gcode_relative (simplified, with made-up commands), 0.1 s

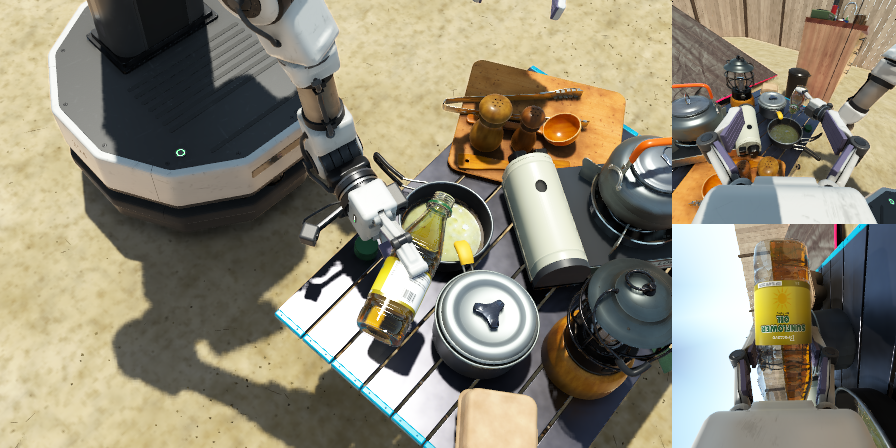R 709 -135 524, 97 -26 -5, -3 8 -100, 57. L 570 186 692, 59 -80 -7, -80 -60 10, 96. Camera 923 -522 1395, -34 36 -87, 69 73 4

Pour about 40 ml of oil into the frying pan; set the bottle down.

T1 G91 G1 X-0.6 Y0.1 Z-1.2 A1.1 B0.2 C0.0 S53.2
